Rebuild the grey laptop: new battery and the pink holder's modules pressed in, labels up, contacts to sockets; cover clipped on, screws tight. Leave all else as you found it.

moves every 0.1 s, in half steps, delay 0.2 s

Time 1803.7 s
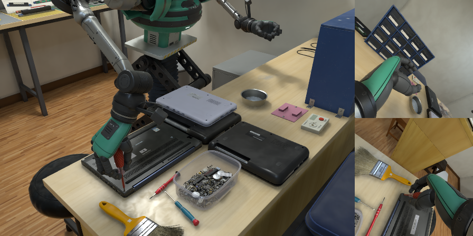C531 R462624395508598520425519437010t516533624i524558625m506557625r490544556l478542551e433532463 L590595575479500402402500521042t515482624i523425626m506425625r490460566l479461560e535562691

hold
R499502502
hold
hold
hold
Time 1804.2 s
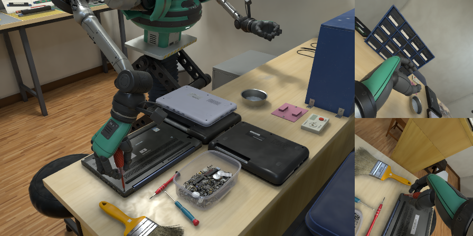C531 R462624395508598520424519437010t516533624i524559625m506557625r490544556l478542551e433532464 L590595575479500402402500521042t515482624i523425626m506425625r490460566l479461560e535562691

R500500500
R499498502
hold
R500498503
hold
R500500500
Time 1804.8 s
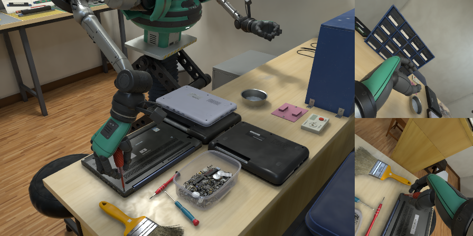C531 R462624396508598520424519437010t516533624i525559625m506557625r490544556l478542551e433532464 L590594575478500402402500522042t515482624i523425626m506425625r490460566l479461560e535562691

R498502499
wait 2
R500502500500502500500
R500502500500514500500
R502504501500530500500
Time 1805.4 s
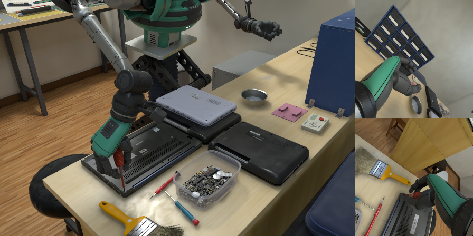C531 R462624396508598520425519437010t516533624i525559625m506557625r490544556l478542551e433532464 L590595575479500402402500521042t515482624i523425626m506425625r490460566l479461560e535562691

R502504501502546501500
R502504501503558500500
R502504501501570498500
R500504503500580500500
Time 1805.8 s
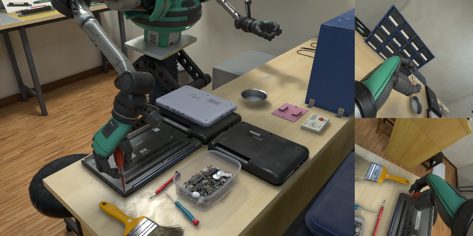C531 R462624396512598518414519454010t516533624i525559625m506557625r490544556l478542551e433536463 L590594575479500402402500521042t515482624i523425626m506425625r490460566l479461560e535562691

R500504503500584500500
R500504503500582500500
R502504504502570501500
R500504503502554501500
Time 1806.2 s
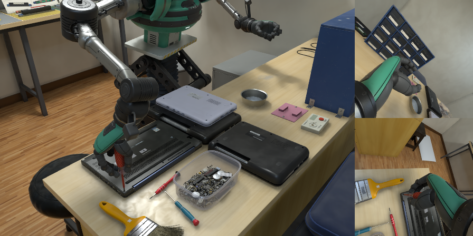C531 R463624396520598509402520506010t516533624i525559625m506557625r490544556l478542551e435553461 L590595575479500402402500521042t515482624i523425626m506425625r490460566l479461560e535562691

R502504501500532500500
hold
hold
R500504500502502501500
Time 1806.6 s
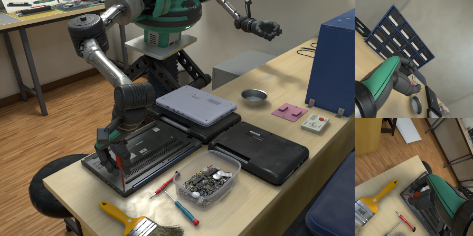C531 R463624396522598501412519543010t516533624i525559625m506557625r490544556l478542551e439561461 L590595575479500402402500521042t515482624i523425626m506425625r490460566l479461560e535562691

R500506500502514501500
R500506500500530500500
R500504500500546500500
R501504498501558498500
